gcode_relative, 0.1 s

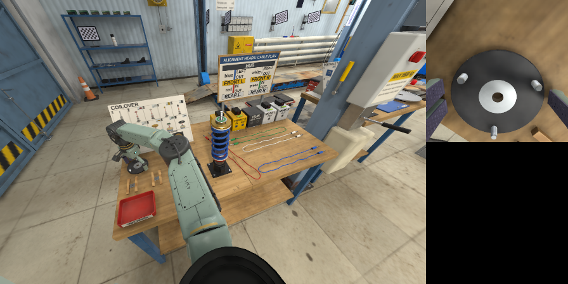R 601 574 9, 0 0 -100, -16 -99 0, 120. Base. Head 17 41. Camera 237 25 623, 72 22 -66, 30 -96 0

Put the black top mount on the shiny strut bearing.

G91 G1 X0.0 Y0.2 Z-0.5
